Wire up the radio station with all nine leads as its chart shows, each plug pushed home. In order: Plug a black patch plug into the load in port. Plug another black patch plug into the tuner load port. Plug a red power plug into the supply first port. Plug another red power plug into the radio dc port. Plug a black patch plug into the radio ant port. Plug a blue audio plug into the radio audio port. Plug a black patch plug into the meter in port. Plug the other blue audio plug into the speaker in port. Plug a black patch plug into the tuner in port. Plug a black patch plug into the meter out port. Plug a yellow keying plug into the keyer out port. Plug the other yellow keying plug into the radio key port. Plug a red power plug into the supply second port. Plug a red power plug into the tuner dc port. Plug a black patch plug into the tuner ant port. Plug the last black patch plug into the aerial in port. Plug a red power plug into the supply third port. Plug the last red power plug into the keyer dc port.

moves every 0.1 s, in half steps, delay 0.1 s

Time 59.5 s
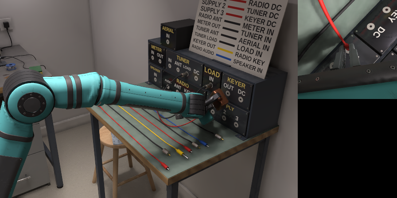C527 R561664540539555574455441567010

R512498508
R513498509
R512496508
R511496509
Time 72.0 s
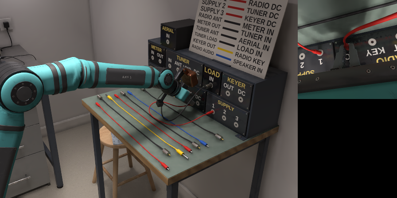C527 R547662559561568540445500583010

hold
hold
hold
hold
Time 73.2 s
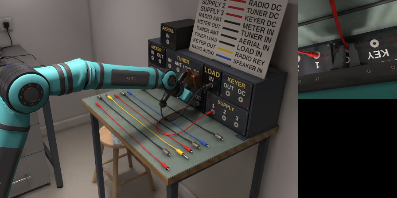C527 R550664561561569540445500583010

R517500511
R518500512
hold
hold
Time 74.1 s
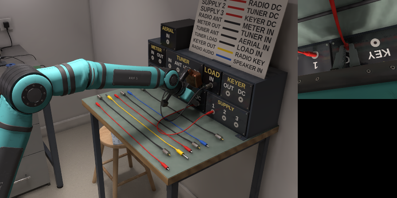C527 R551664562560569540445500583010

hold
R498496499500500500500
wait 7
R498496499500500500517
hold
hold
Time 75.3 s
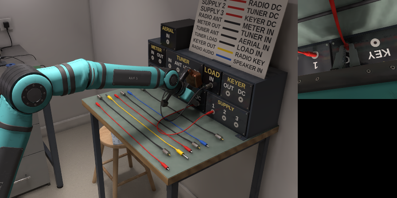C527 R551664562560569540445500583015

hold
R495492497
R483466489501500498500
R472436481
R465398477
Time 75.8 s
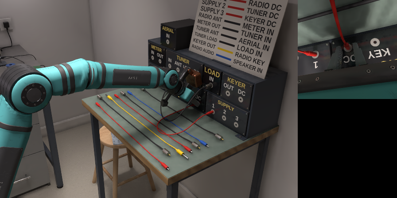C527 R551663562560569540445500583027

R463372480501498498500
R462360496500490500500
R459360514500480500500
R454378536500468500500
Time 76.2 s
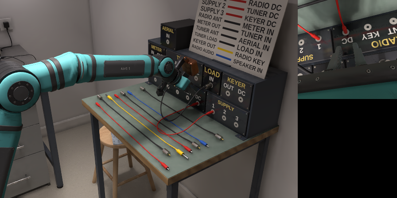C527 R546646559560568541444500583027

R448404551500458500500
R443436562500450500500
R442462566501448499500
R440480568501446499500
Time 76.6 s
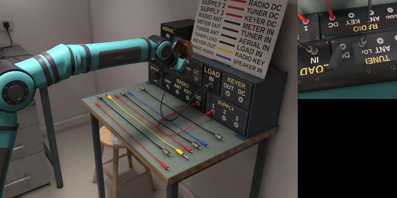C527 R538630565551569551429500570027

R438490566502446499500
R439496565503446500500
R439502565501446502500
R439506565501446502500
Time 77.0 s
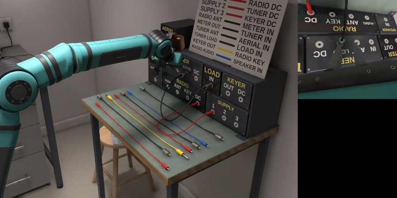C527 R529628576535568564412501548027

R439512563500446500500
R439516561500446500500
R439518562500446500500
R437520560500446502500
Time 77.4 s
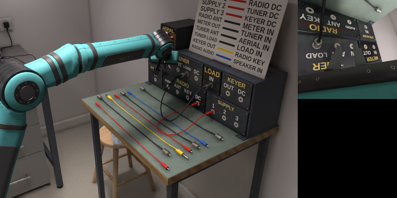C527 R520629586516569571402501521027

R438522561500446502500
R438520560502448502500
R440522558502448500500
R440522558502448500500
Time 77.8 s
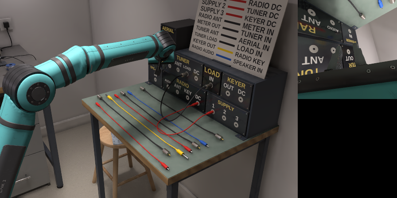C527 R511633595495569572400500493027

R439522556500446500500
R439522556500446502500
R443522552499450502500
R449520545499456502500
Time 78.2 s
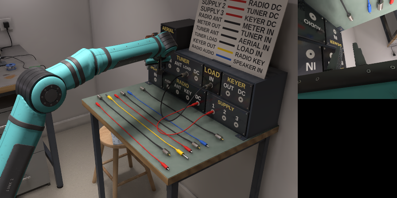C527 R502636604475569568406501465027

R458516536502464501500
R473510522
hold
R494498501500496500500
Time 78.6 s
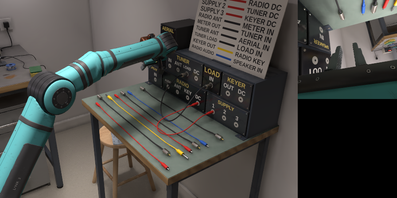C527 R495640611461568562416500446027

hold
hold
hold
R495528511
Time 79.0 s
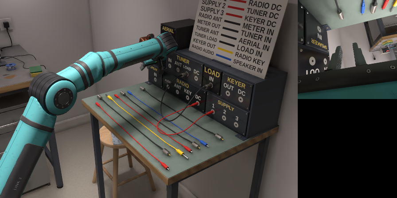C527 R494640611460568561417500445027

R490560522
R488598533
R488616536500498500500
R490622527
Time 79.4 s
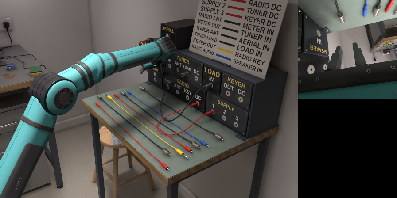C527 R493647614460568561417500445027

R491618521
R492598512
R492574509
R494546506
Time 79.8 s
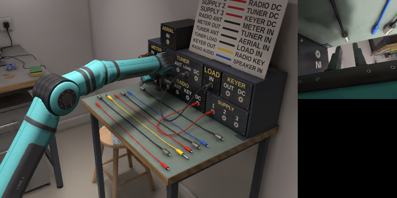C527 R492666618459568561417500444027

hold
hold
hold
hold
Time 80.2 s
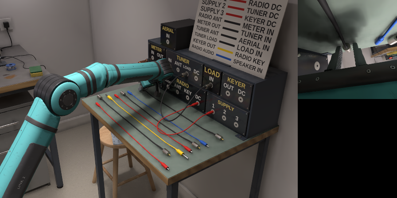C527 R491672619459568561417500444027

R499496497500500500473
hold
hold
hold
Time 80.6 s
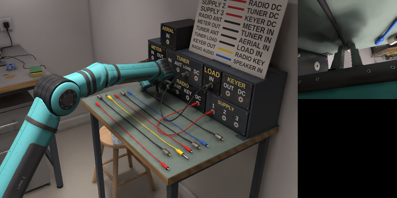C527 R491672619459568561417500444016

R499492497
R499464497500502500500
R496434492500504500500
R486412478500516500500
R474408463499528497500
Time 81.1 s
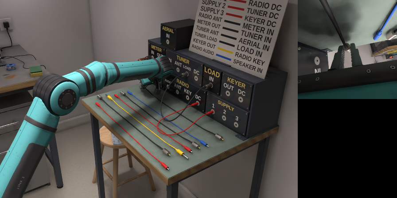C527 R491667619460569561416500445016

R464422448500540496500
R460442437500546496500
R461458432500550496500
R462468427498552495500
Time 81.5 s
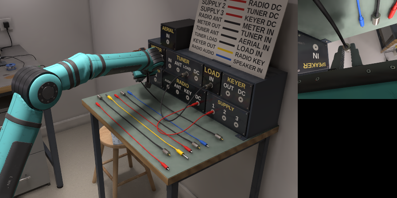C527 R486655611474569568407501463016

R468470425498552493500
R472470421498552493500
R484470421499552494500
R494468423499552494500
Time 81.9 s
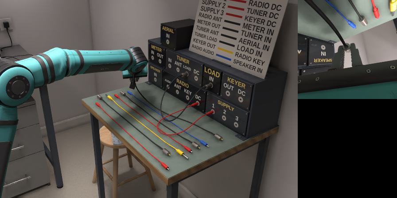C527 R481651600496570571401504490016

R509468426498552494500
R522470432498552494500
R538470441498552496500
R551470450499552496500
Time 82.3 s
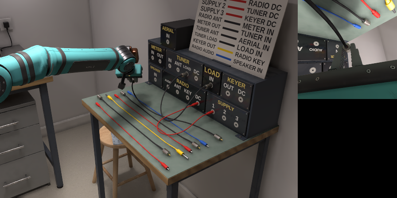C527 R483647589517570569402507518016

R566470463499552494500
R576470474500552494500
R584470486500552494500
R589474498499552494500
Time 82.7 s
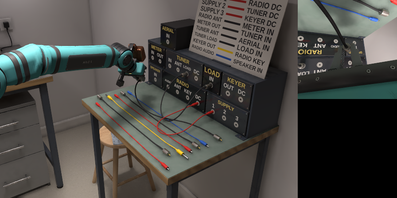C527 R492643584537570561410509544016

R591478506499552494500
R593486513499552494500
R592492518498552494500
R591504518498550494500
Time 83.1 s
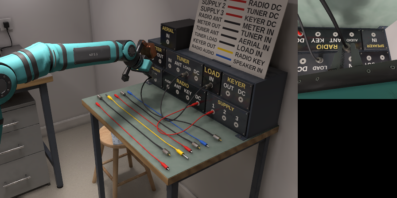C527 R506640585553569548426511566016

R582540516499544493500
R571578511500534494500
R559606507
R551616505
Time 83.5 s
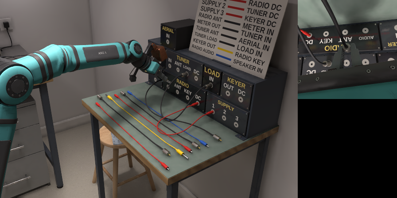C527 R519647587565568535443513581016

R544602506500504500500
R536580507
R525548505
hold
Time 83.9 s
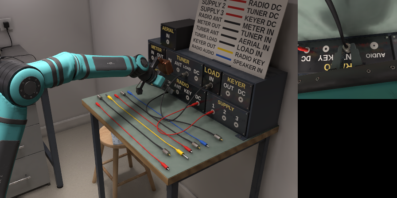C527 R526663589566568533445514582016

R506506499
hold
hold
hold
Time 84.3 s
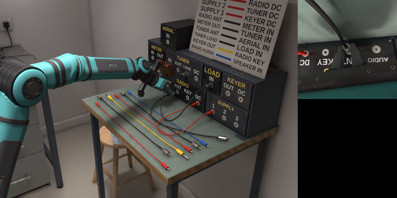C527 R527665589566568533445514582016

R503496502
R508496506
R513496509
R513498509
R516498508
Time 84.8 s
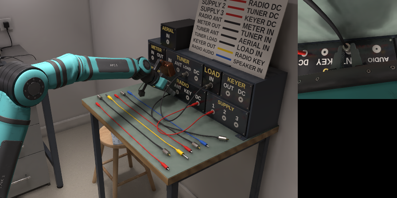C527 R528665590566568533445514582016

R516498508
R516500508
R518500509
R518502512
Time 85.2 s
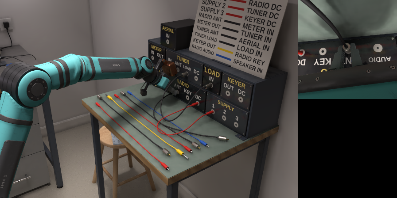C527 R530664591566568533445514582016

R520502513501500498500
R517502511
hold
R508500506
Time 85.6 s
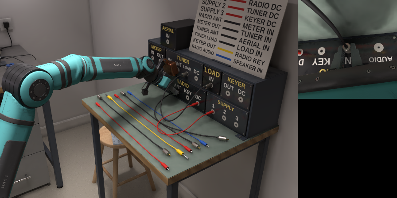C527 R531665592566568532445514583016

R502498501
hold
hold
R503498499
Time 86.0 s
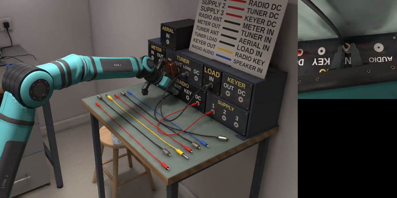C527 R531665592566568532445514583016

hold
hold
R499496497500500500500
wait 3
R499496497500500500510
hold
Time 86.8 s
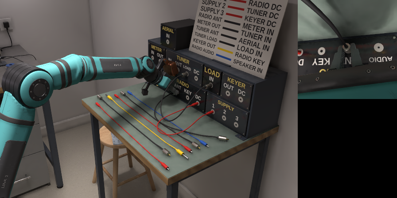C527 R531665592566568532445514582018

hold
R498496499
R492486497501500498500
R478462493
R464430488
R457394488
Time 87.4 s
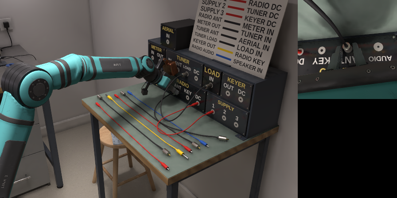C527 R531663592566568532445514583026

R456380495500494500500
R453386502500484500500
R451410508501472503500
R451446514502460504500
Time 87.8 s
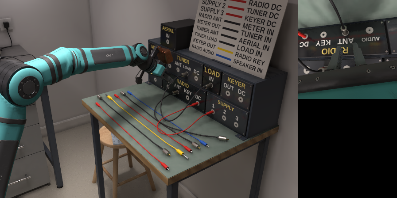C527 R524647591565568534443514581026

R451476515502452504500
R452496517502450504500
R451504516501448504500
R450504516503448506500
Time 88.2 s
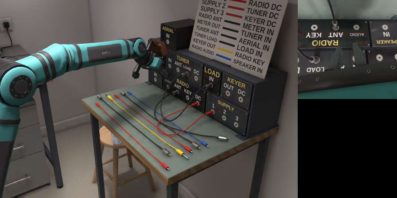C527 R516641593555569548426512566026

R450508517502448506500
R449508518502448506500
R449508516501446506500
R449508514503446505500
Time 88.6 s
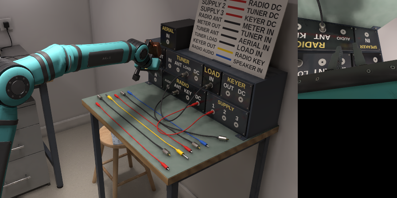C527 R509643596538570561411510544026

R449508512502446506500
R447508513502446506500
R448508513501446506500
R447508511501448506500
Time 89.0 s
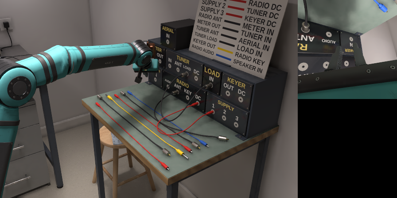C527 R501644599517570569402507517026

R449506511503448506500
R448506510502448506500
R448508508502446506500
R447510509501446506500
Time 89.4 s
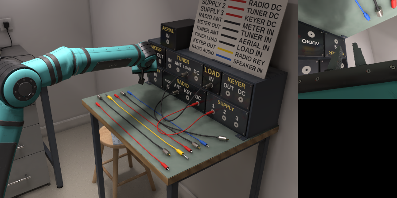C527 R493646601496570571401504490026

R448510507501448506500
R449510506500448506500
R452518505501452504500
R460534503500458504500
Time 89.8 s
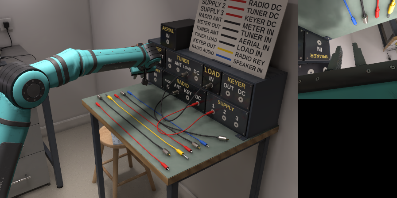C527 R485648602474569568407502463026

R468540502501470503500
R481534501501482503500
hold
hold
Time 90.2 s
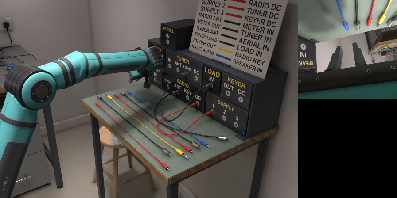C527 R480653603461568562416500446026

hold
hold
hold
R489520512500500500494
R481546526
